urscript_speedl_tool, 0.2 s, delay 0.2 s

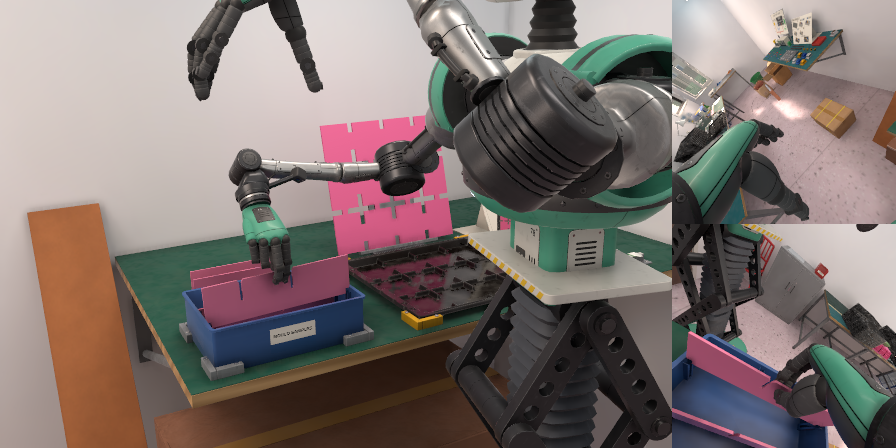R -119 449 1175, 6 100 -4, 38 -6 -92, 0, tips 15 37 124, 23 51 125, 6 52 124, -10 43 56, -22 42 51. L -83 58 722, 0 100 -1, 98 0 19, 96, tips 15 12 123, 21 -106 124, 4 -106 125, -13 -107 122, -28 -104 102. Base. Camera 592, -1 29 96, 100 3 0

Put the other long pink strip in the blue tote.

speedl(in_tool([0.007, -0.001, 0.023, -0.02, -0.11, -0.01]), a=5) # right
rq_move(254) # right
set_thumb([0.000, 0.000, 0.000]) # right
set_index([0.000, 0.000, 0.000]) # right
set_middle([0.000, 0.000, 0.000]) # right
set_ring([0.000, 0.000, 0.000]) # right
set_little([0.000, 0.000, 0.000]) # right
speedl(in_tool([0.000, 0.000, 0.000, 0.00, 0.00, 0.00]), a=5) # left
rq_move(0) # left
set_thumb([0.000, 0.000, 0.000]) # left
set_index([0.000, 0.000, 0.000]) # left
set_middle([0.000, 0.000, 0.000]) # left
set_ring([0.000, 0.000, 0.000]) # left
set_little([0.000, 0.000, 0.000]) # left
set_base([0.000, 0.000, 0.00])
